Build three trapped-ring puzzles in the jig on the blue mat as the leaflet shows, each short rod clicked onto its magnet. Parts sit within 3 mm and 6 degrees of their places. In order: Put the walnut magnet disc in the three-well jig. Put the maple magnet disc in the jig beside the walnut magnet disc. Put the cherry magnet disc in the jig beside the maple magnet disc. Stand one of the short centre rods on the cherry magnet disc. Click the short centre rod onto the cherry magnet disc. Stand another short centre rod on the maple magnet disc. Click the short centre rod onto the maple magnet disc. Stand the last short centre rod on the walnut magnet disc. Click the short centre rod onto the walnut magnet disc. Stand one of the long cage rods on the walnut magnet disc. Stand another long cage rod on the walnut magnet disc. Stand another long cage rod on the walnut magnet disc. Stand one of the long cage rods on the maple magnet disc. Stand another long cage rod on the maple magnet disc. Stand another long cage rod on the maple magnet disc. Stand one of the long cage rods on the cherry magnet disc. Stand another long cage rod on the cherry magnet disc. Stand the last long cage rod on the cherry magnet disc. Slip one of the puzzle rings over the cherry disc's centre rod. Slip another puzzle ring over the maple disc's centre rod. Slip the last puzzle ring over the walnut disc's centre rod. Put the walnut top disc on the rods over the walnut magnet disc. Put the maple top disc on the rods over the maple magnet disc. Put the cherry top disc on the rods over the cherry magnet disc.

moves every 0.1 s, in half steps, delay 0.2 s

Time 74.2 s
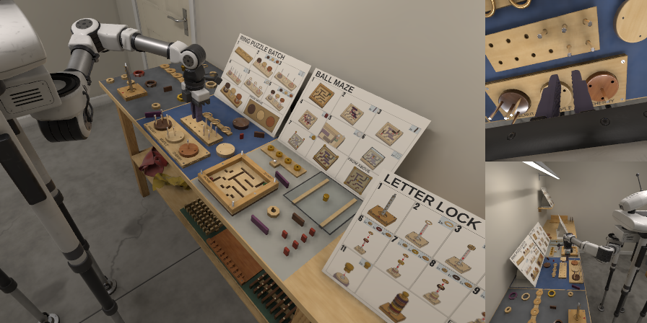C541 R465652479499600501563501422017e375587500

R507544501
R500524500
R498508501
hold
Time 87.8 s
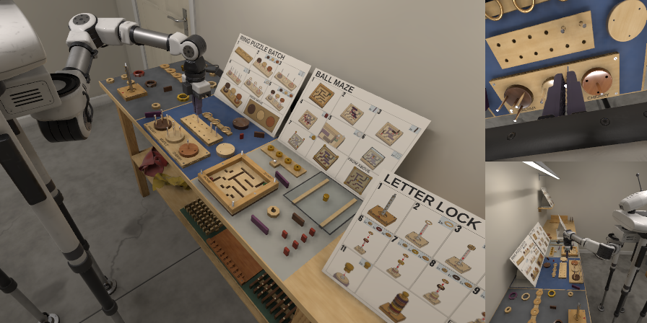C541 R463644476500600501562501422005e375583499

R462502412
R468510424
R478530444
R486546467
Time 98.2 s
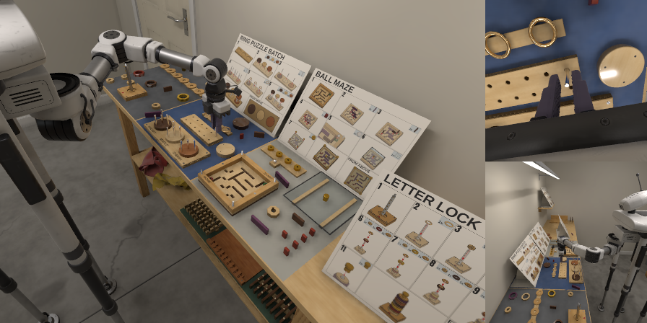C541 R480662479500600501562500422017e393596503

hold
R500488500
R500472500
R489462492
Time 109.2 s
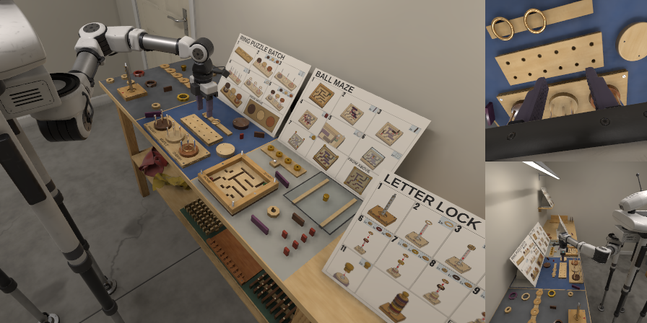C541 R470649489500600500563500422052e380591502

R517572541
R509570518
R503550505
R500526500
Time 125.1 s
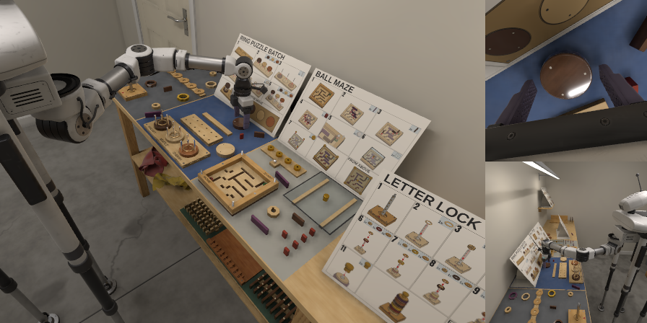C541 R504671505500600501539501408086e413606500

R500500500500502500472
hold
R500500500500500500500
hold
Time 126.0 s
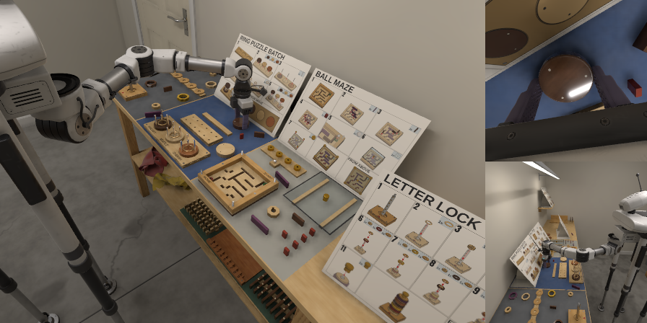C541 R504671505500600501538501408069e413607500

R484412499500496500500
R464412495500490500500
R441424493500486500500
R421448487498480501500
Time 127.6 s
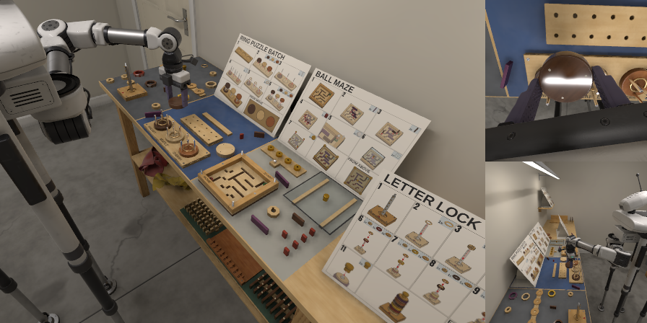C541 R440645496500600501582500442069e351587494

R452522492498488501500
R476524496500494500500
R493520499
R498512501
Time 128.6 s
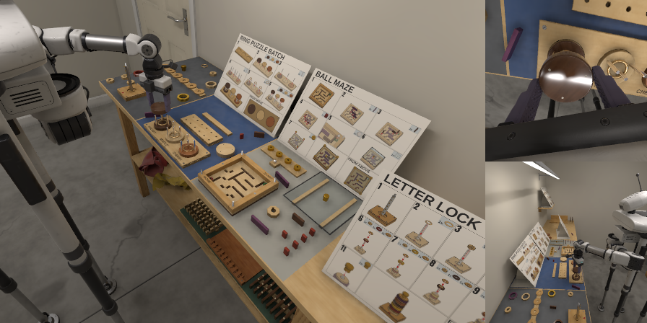C541 R426650494500600500588500453069e335590486

R500512500
R500512500
R500512500
R500510500
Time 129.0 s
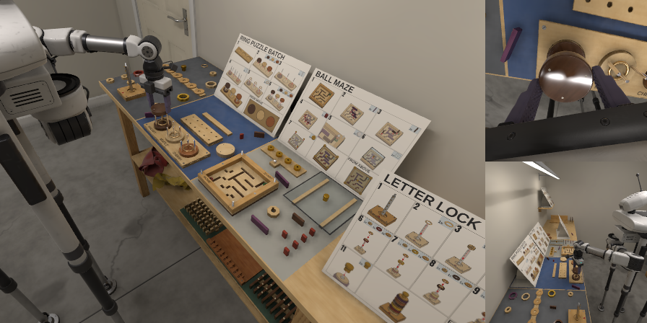C541 R426652495500600500588500453069e335591486

R500510500
R500512500
R500510500
hold
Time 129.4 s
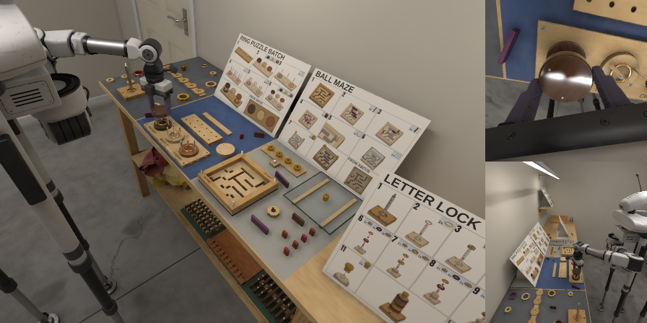C541 R426654495500600500588500453069e335592487

hold
R500498500500500500511
hold
hold
hold
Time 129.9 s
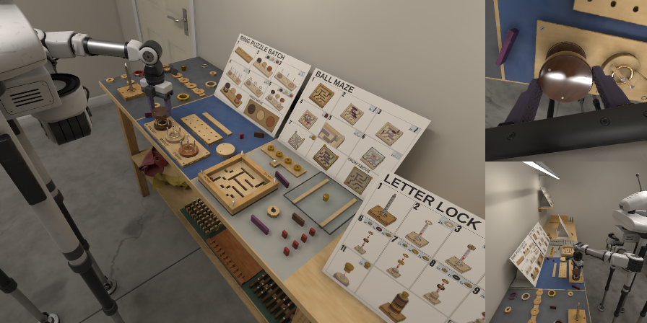C541 R426655494500600500588500453069e335593487

hold
hold
R500480500
R502458499500500500512
R515452490
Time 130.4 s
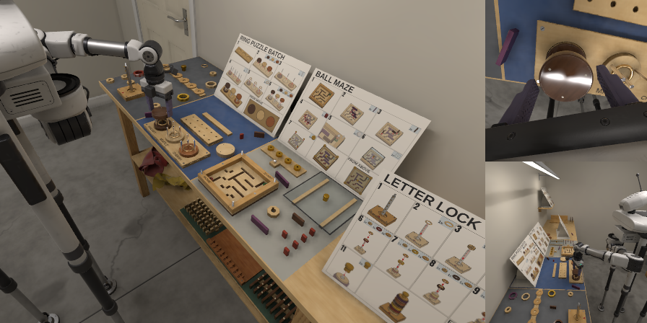C541 R426655495500600500588500453080e335593487

R536460478500496500500
R561476466501494502500
R580492458501492502500
R589500451500490500500e592472536
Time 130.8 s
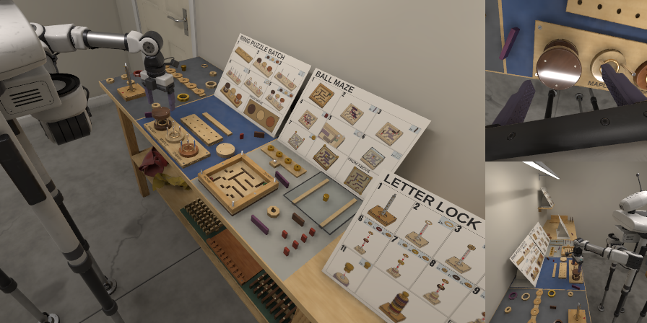C541 R429646492500600501589500454092e338588488

R590500448499490498500e598494538
R592500447499492498500e603516540
R592500447500492500500e608510531
R590500448500490500500
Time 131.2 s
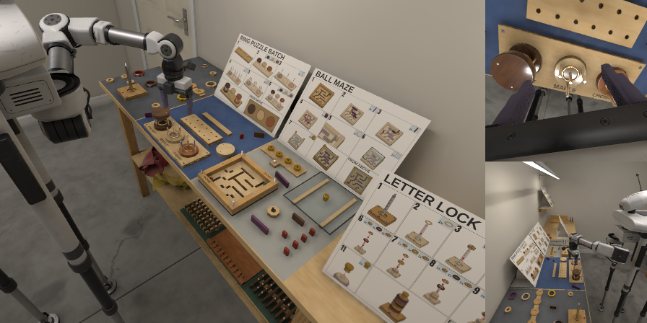C541 R447645482500600501592501461092e357583495

R590500448500490500500
R591500450499492498500
R591502450501492497500e606512500
R588518452502492499500e605534501
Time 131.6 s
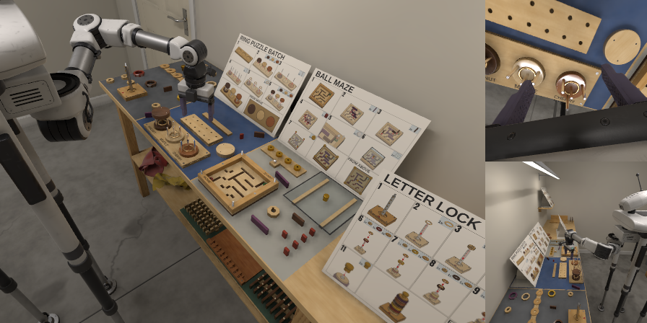C541 R467645470499600501594501467092e381583500

R579536456500492500500e596536496
R554556470
R529568482499498498500
R512556492
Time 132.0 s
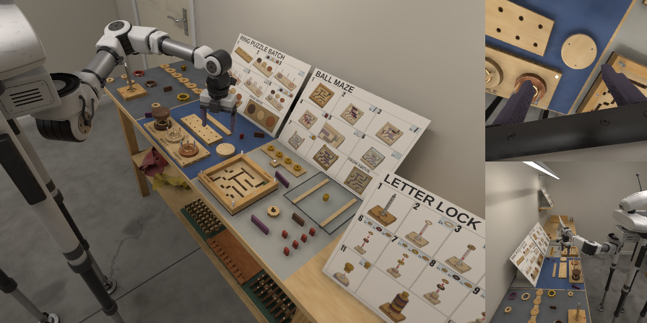C541 R485649460499600501596501473092e404588499

R502536499
R498516501
hold
R500500500
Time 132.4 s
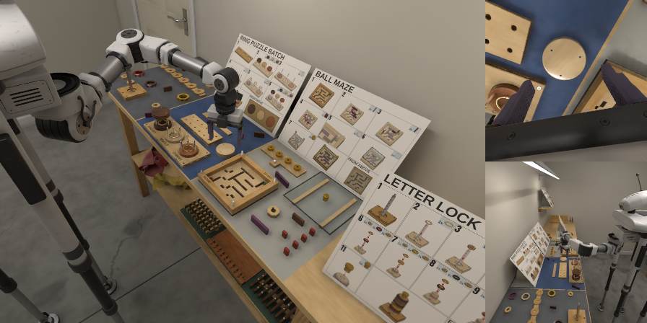C541 R489661457500600501597500474092e409594499

hold
R501504502500500500488
R502524510
R503546516500498500500
R503552512
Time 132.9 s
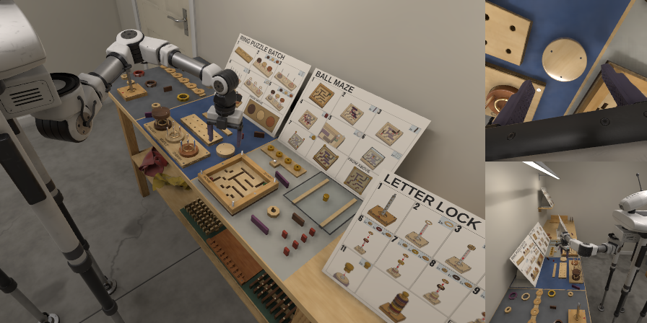C541 R489662457500600501596500474092e409594499

R503542505
R500524500
hold
hold
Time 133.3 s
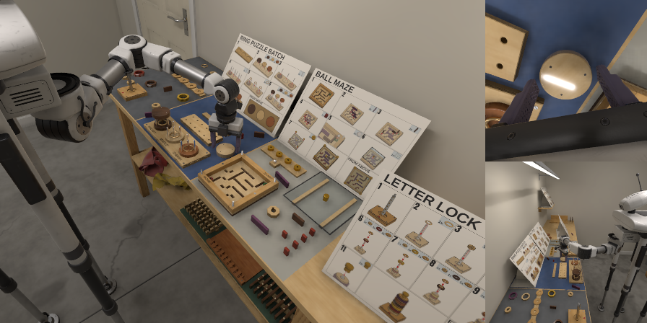C541 R490671460500600500597500475080e410599500

R500500500500500500478
hold
hold
hold
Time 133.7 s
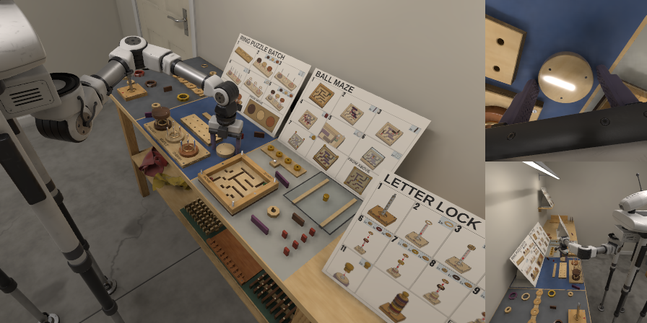C541 R490672460500600500597500475078e410599500

hold
hold
R500476500
R498448501
R493422503
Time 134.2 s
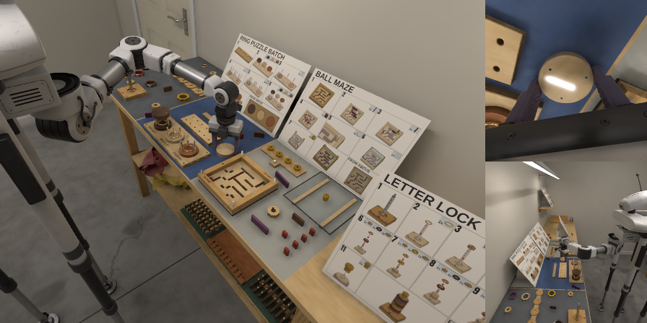C541 R490672460500600500597500475069e410599500

R481408507500502500500
R458410514500504500500
R432424519500506500500
R413450526500508500500
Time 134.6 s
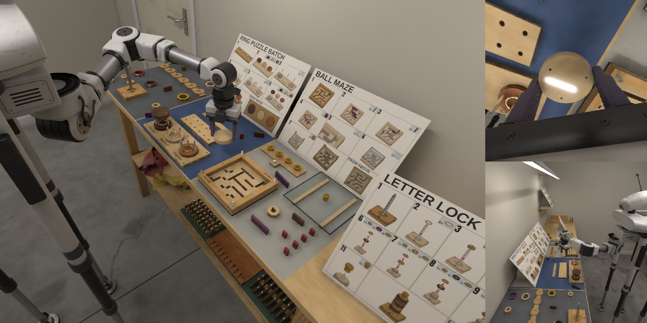C541 R487655461500600501596500474069e406592500

R401476529500510500500
R393492531499510503500
R391498532499510503500
R395502530500508500500
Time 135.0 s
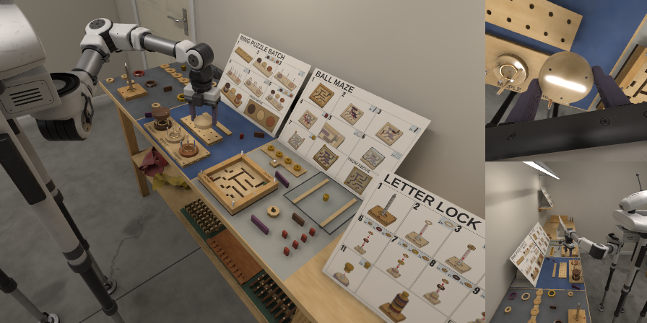C541 R468645467501600501595499468069e386587501

R401504529500508500500
R420512523501508502500
R445522515
R473526508
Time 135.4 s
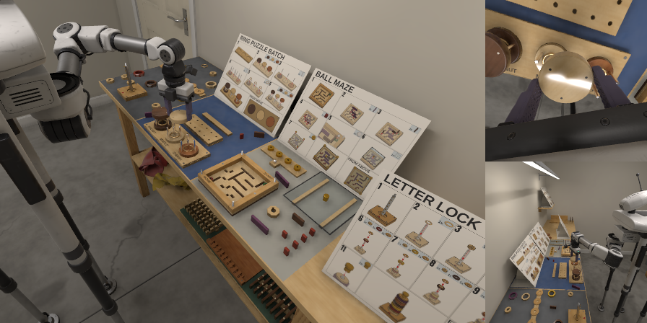C541 R446646473501600501592499462069e361590499

R493520503
R500512500
hold
R500500500
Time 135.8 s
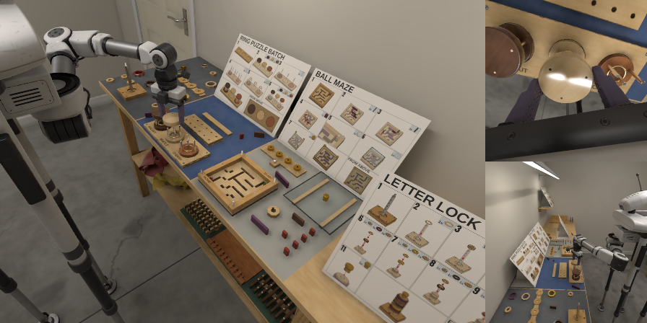C541 R441650475500600501592500461069e353594497

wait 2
R500504500498502501500
R500510500
R502512499
R502510499
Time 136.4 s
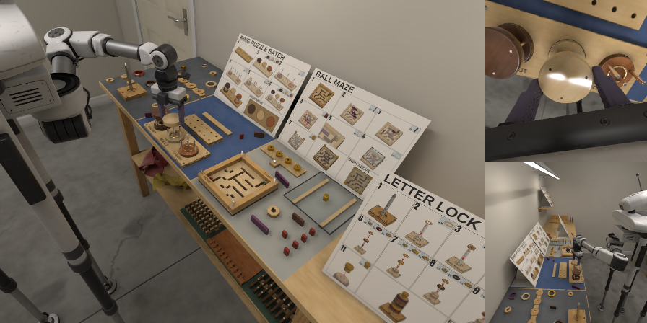C541 R441651475500600501592500460069e353594497

R500510500
R498512501
R500512500
R500512500
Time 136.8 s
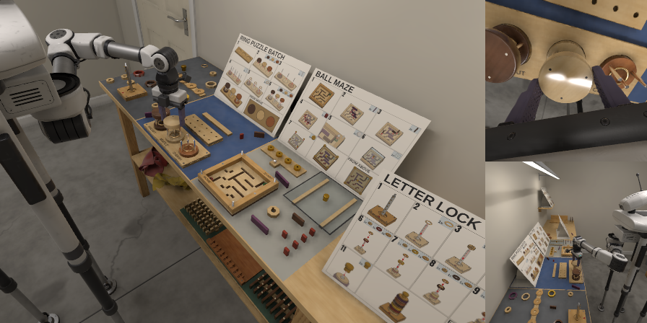C541 R441653475500600500591500460069e353595497

R500508500
hold
hold
R500500500499500498511
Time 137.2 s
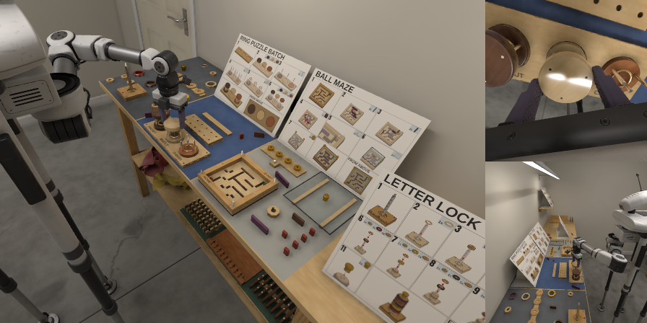C541 R441656475500600500592500460069e353597498

hold
hold
hold
hold
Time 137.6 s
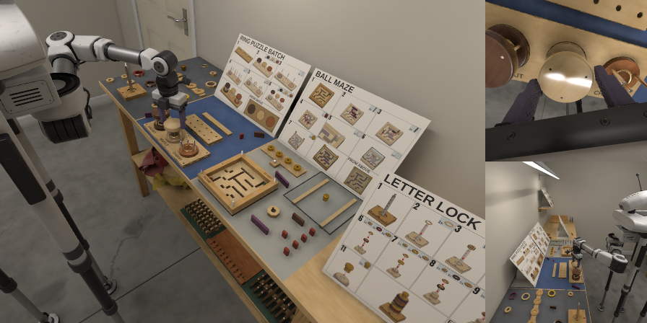C541 R441656475501600500592499460080e353597497

hold
R500478500
R500458500500502500506
R500452500500512500500
R500460500501524502500
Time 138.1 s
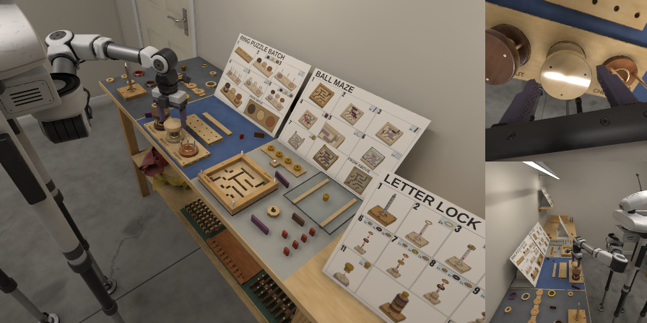C541 R441653475501600500591499460080e353596497

R500476500501530502500
R500494500500532500500
R500512500500526500500
R500524500500516500500
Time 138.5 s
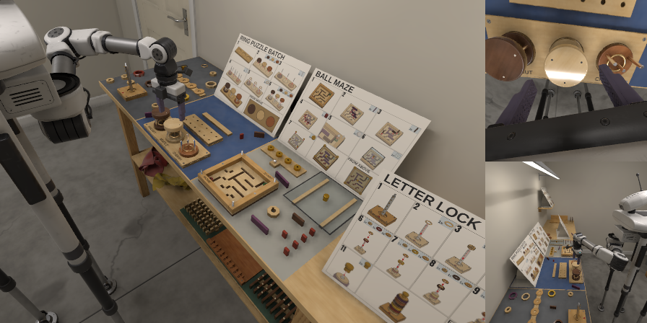C541 R441646475500600501583500444086e353594497

R500518500
hold
hold
hold
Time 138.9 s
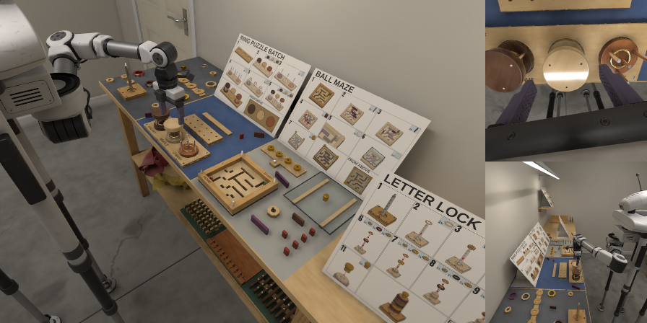C541 R441649475500600500577500436086e353597498

B500498500
B501495500
B503491500
B504487500
B504483500
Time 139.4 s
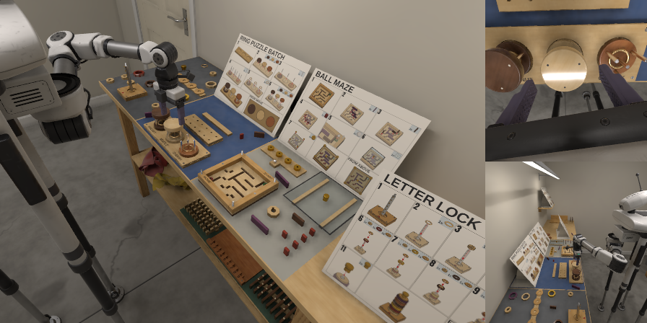C541 R442649474500600500577500436086e354597497

B505480501
B506477501
B507473500
B507470500
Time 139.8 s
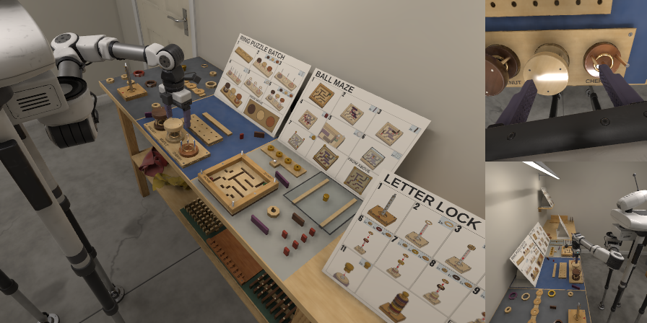C541 R448649469500600500577500436086e359597493

B508467500
B508465501
B509463501
B510461501
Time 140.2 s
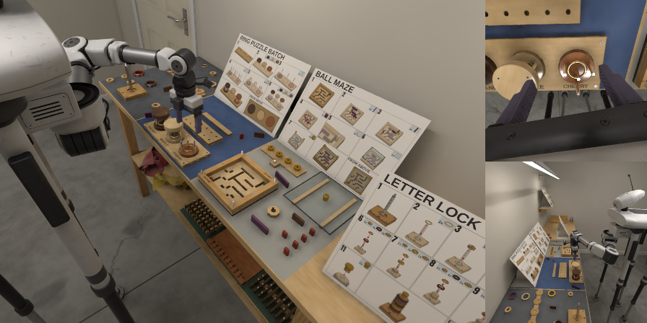C541 R459649461500600500577500436086e370597485

B511459500
B511458500
B511457501
B511456501
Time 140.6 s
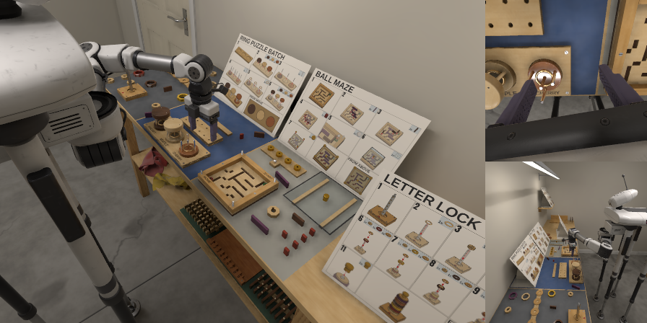C541 R473649451500600500577500436086e383597475

B511455501
B511455500
B511455501
B511455501
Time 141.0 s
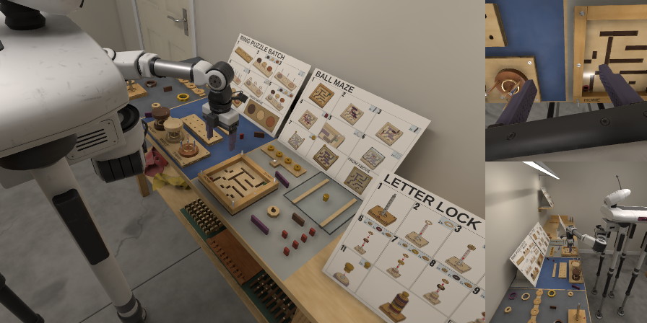C541 R489649439500600500577500437086e399597463

B511456501
B511458500
B510459500
B510461501
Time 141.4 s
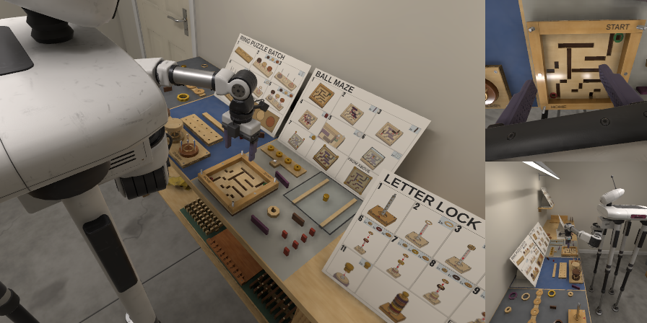C541 R504649428500600500577500437086e414597451

B509463501
B509465500
B508467500
B507470501
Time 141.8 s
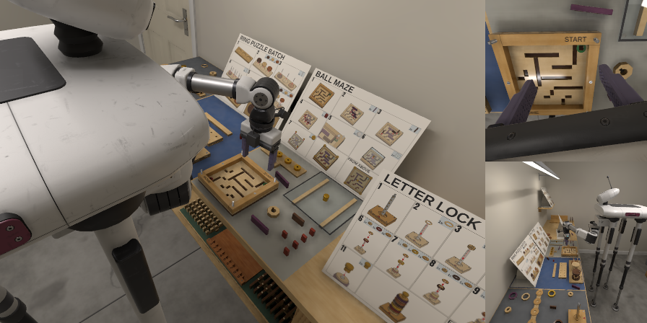C541 R518649418500600500578500437086e428597441

B506474501
B506477500
B505480500
B504483500
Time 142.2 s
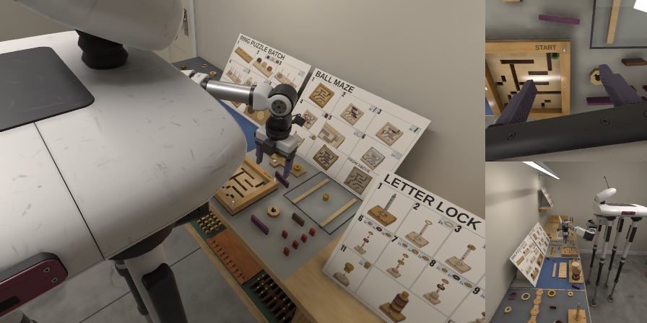C541 R528649410500600501578500437086e439597433

B503487500
B503491500
B502495500
hold
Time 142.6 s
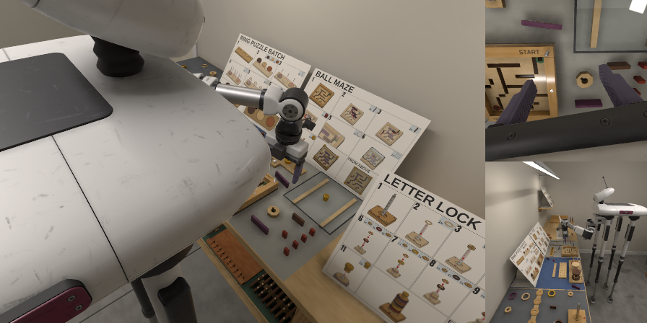C541 R534649406500600501578500437086e445597428

hold
R522500496500502500500
R550500494
R575500491500504500500
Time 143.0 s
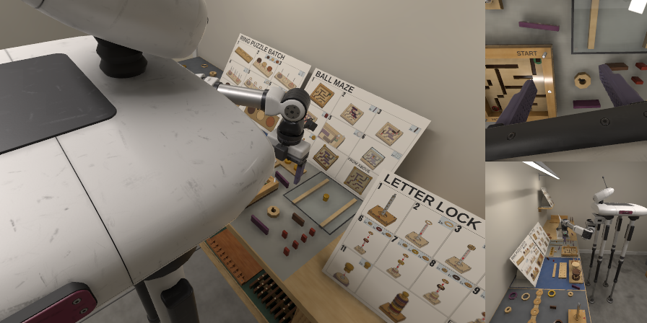C541 R535649406500600500578500437086e446597427

R591500487500506500500
R601500485500508500500
R606500485500506500500
R606500485500506500500
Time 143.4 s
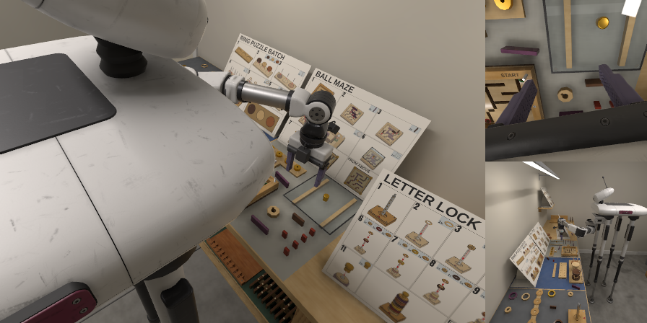C541 R552649403500600500575500434086e463595432

R606500485501506497500
R607500487501508497500
R606500485500508500500
R607502482500506500500
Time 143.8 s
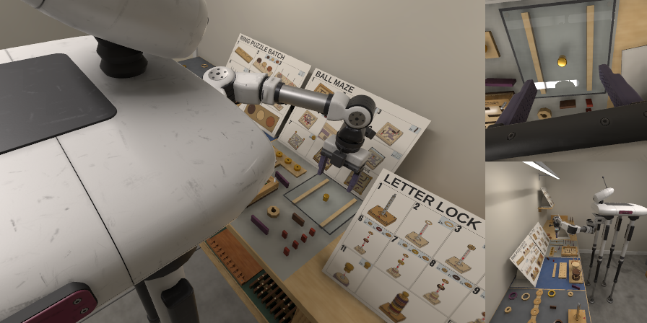C541 R575649399500600500572500431086e487594433

R605500479501508497500
R602500473501508497500
R602500467501508497500
R601502461500510500500
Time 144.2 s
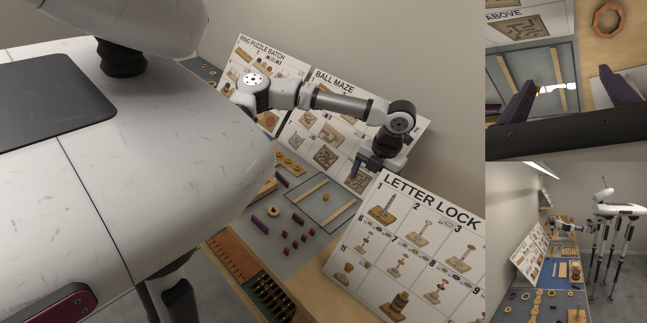C541 R600649394500600500567500426086e515595425

R598502455500510500500
R594500451501510497500
R592500447501510497500
R590500448500510500500
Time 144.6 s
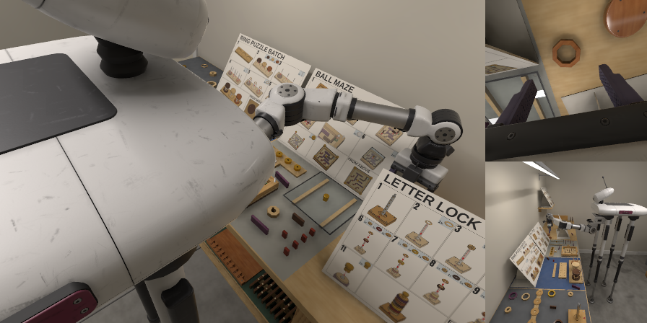C541 R619649386499600500563500422086e530596416

R586504448500510500500
R567518459501508497500
R547532473501506497500
R523534489
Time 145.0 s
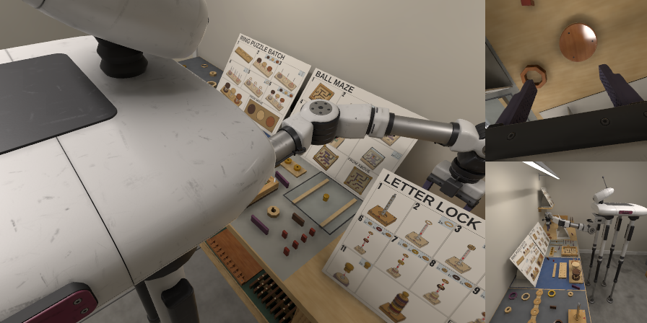C541 R637649374499600500557501418086e548598400

R507530497
R500516500
hold
hold
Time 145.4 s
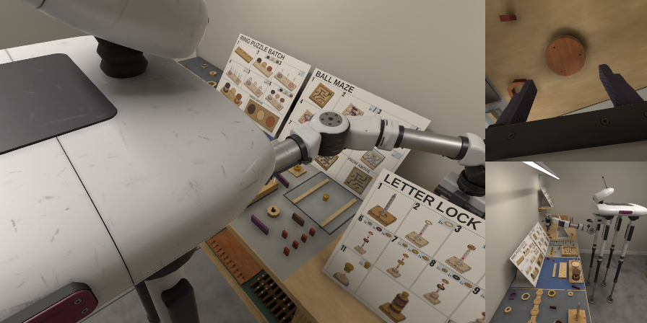C541 R641656372500600501555500417086e553602394

hold
R507522506500500500496
R512544507
R510556506
R504554503
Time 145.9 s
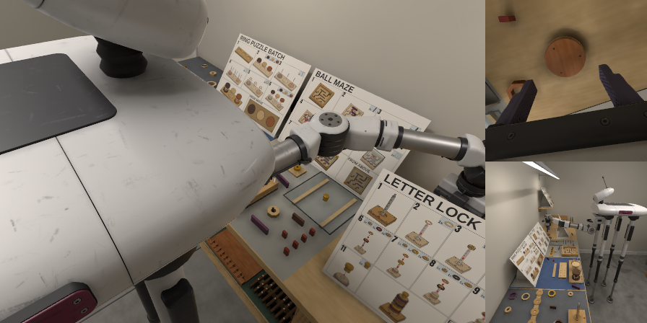C541 R642657372501600501555500417086e554603394

R500548500
R500536500
R500520500
hold
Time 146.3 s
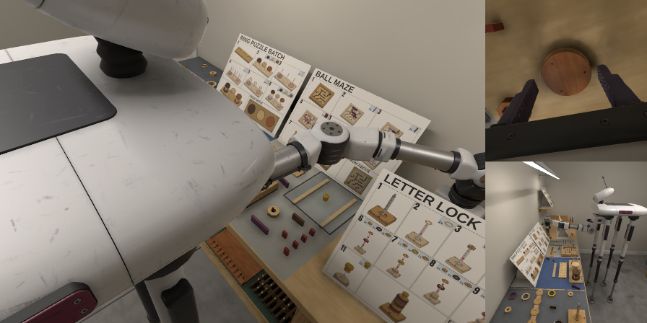C541 R643669373500600501555500417082e555608393

hold
R500500500500500500476
hold
hold
hold
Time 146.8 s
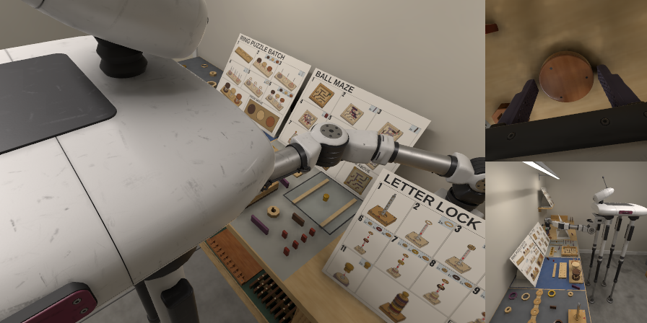C541 R643672373500600501555500417082e554610393

hold
hold
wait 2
R500470500
R498438501
